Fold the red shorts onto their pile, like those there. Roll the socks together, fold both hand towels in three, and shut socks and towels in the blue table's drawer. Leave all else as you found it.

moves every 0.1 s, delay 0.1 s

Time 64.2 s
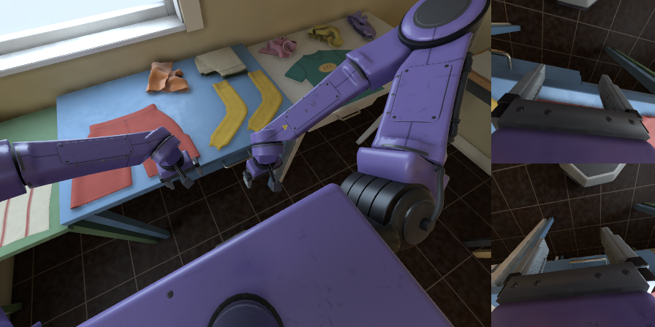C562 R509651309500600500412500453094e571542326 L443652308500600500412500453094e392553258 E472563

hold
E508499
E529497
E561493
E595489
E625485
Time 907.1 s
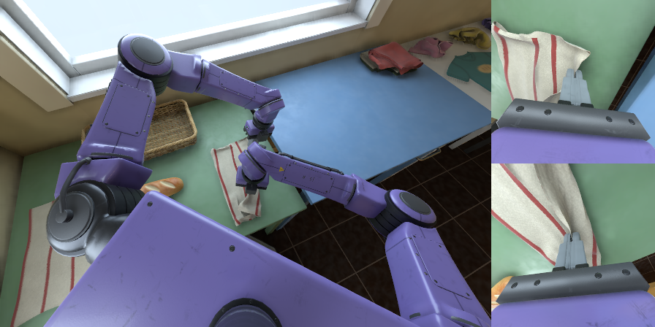C562 R499655302493600500599507489002e580603268 L501656348476597491590526535002e445560333 E526562

hold
R502498500500498500500
R503495501500497500500
R506492501499494501500 L501500500
R508490501499493501500
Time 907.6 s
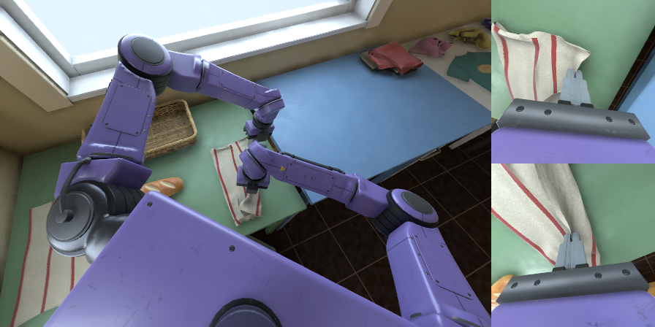C562 R500654302493600500599507492002e581602269 L501656348476597491590526535002e445560333 E526562

R510490502498491501500
R512491502498490501500 L502500500
R513494503498489502500
R514497503499489503500 L501500501
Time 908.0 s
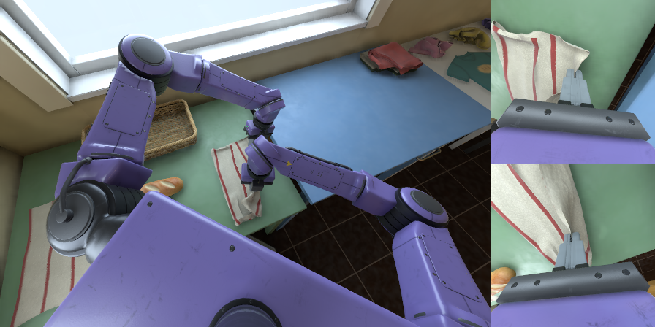C562 R503651302492600498600508500002e583600269 L501656348476597491590526535002e445560333 E526562

R515499504499489504500 L501500501
R516500504500490504500
R517501505500490504500 L501500500
R517502505500490504500 L501501500
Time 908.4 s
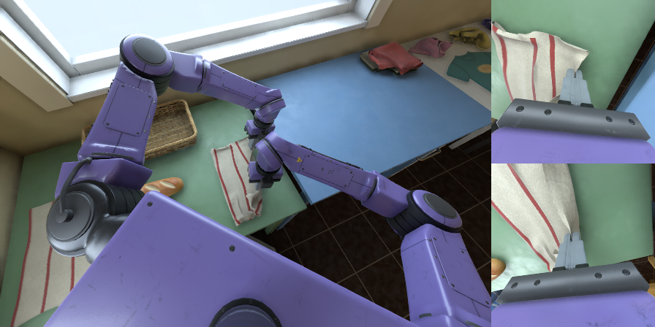C562 R508651304488599496598513513002e588599266 L502656348476597491590526535002e445561333 E526562

R515503505500491504500
R515504504500491504500 L501501500
R514506504499492505500 L501501500
R514509504500492505500 L501502500
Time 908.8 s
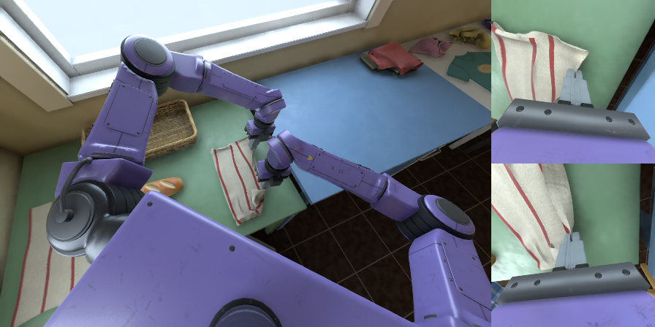C562 R513652305484599494596517523002e593599263 L502657348476597491590526535002e446561333 E526562

R513510504499492505500
R512511504500493505500 L501502501
R511510503500493504500
R510510503500495504500 L500502500
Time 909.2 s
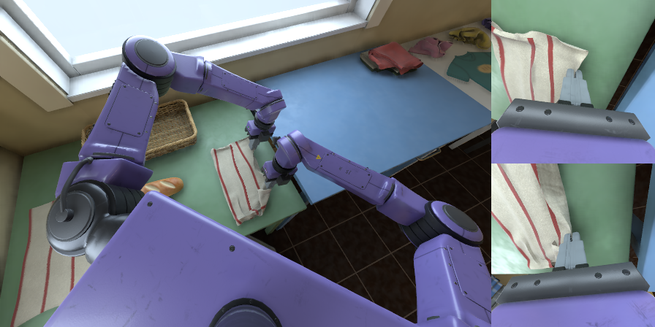C562 R517655307479597492592522531002e595601260 L502657348476597491590526535002e446561333 E526562

R508508503500496503500
R506506502500497503500
hold
L500500500
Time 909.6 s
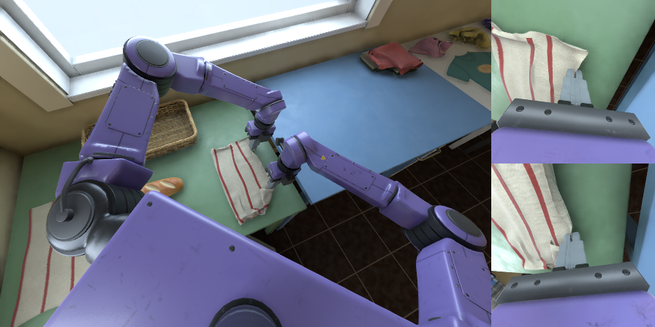C562 R519658307476597491590525535002e597601259 L502658348476597491590526535002e446562333 E526562

hold
R500500500
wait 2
R500501500500500500512 L500501500500500500512
R500501500500499500519 L500501500500500500519
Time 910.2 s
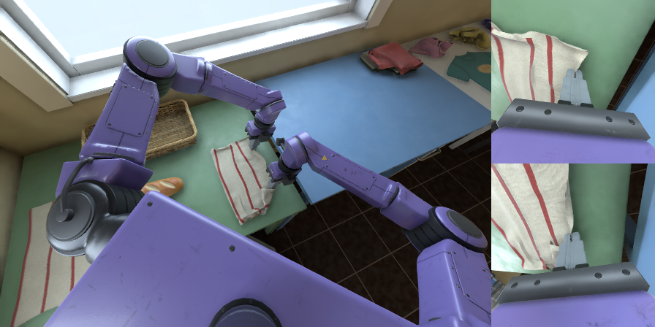C562 R519658308476597491590526535011e597602259 L502658348476597491590526535014e446562333 E526562

R502501501500499498500 L502501501500500499500
R503501501501500496500 L504501501501500497500
R506501502502500494500 L507501502502500494500
R507501502503500493500 L509501503503500492500
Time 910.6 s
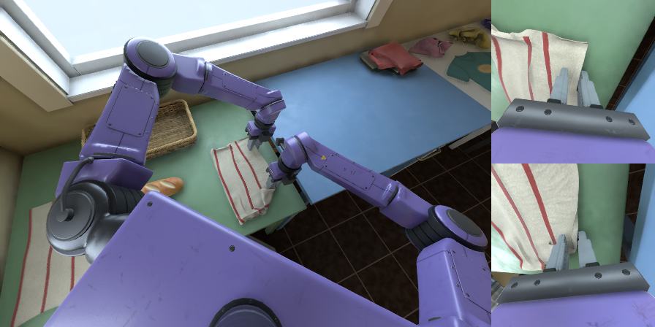C562 R520658308478597491591523535021e597601259 L503658348478597491590524535021e446562333 E526562

R509501503503500492500 L510501504504500491500
R510500504504500491500 L512500505504500491500
R511501504504500491500 L512501505503500491500
R511500504504500491500 L513500505503500491500
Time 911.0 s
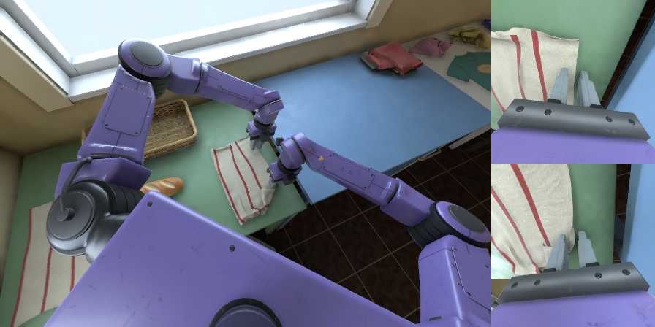C562 R523659309488599495592513536021e597598261 L507658350488599495592513536021e443563333 E526562

R511500504503500491500 L512500505503500491500
R510499504503500491500 L512499505504500492500
R509495504503500493500 L510496504503500493500
R506490502502500495505 L508491503502500495505
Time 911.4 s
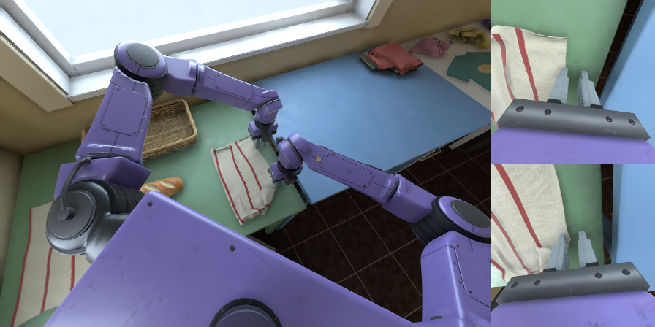C562 R527658310497600499593503536021e596595263 L511658351497600499593503536021e441564333 E526562

R503483501 L504483501
R500478499500500498506e501490503 L500478500501500498506
R496476498 L495475498
R493477497 L491477496
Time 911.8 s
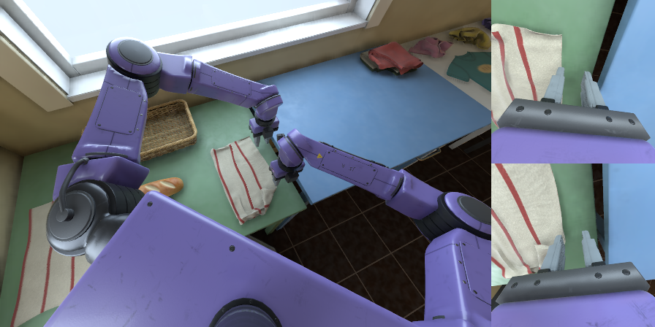C562 R527653311500600500593500536032e596592263 L511653352500600500593500536032e439562333 E526562

R492482497500500500500 L490482496
R493487498 L492488497
L495493498
hold
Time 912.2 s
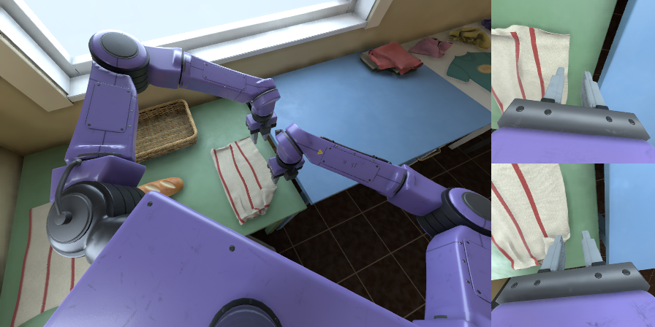C562 R525648310500600500593500536032e596590265 L509648351500600500593499536032e435558332 E526562

hold
hold
R496500497500501500500 L500500500
R491500494500503500500
R485501490500505500500
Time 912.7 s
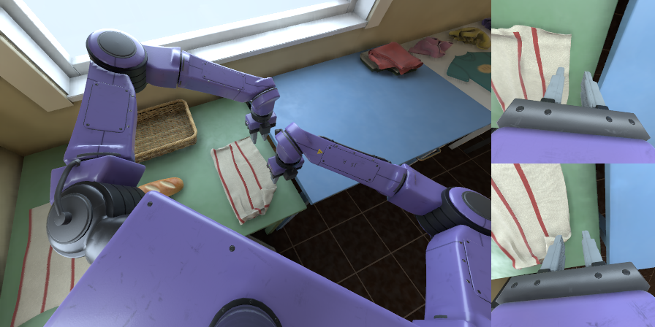C562 R524647309500600500593500536032e595590265 L508647351500600500593500536032e434558332 E526562

R480501487500507500500
R478502486500508500500
R478503485500509500497
R480505486500510500500
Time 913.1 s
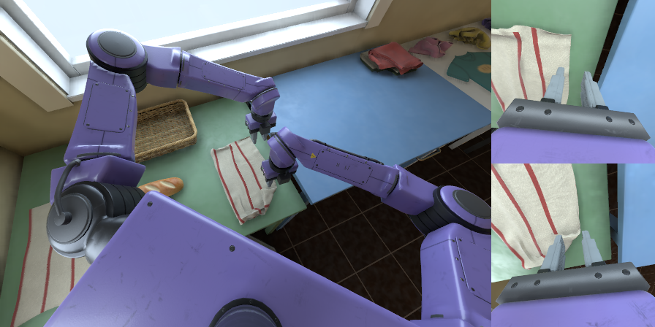C562 R518648305500600500596500529031e592591267 L508647351500600500593500536032e434558332 E526562

R482507487500510500500
R485512488500510500500
R489518490500509500500
R493522493
